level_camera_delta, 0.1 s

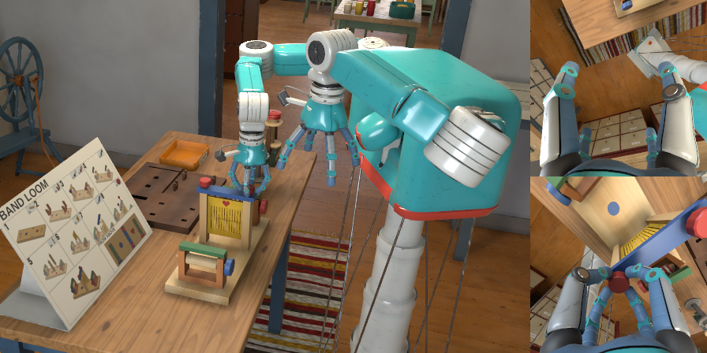R 3 708 1318, 0 100 0, 18 0 98, 30, tips 0 -22 124, 22 0 123, 0 21 124, -22 0 124. L 130 482 1010, 0 100 0, -22 0 98, 126, tips 0 73 123, 73 0 123, 0 -73 123, -73 0 123. Base. Camera 915, 3 46 89, 100 -6 0

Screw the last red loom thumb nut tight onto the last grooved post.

R500500500500500500493t500505497i493500497m500493497r507500497 L500500500 B500500500
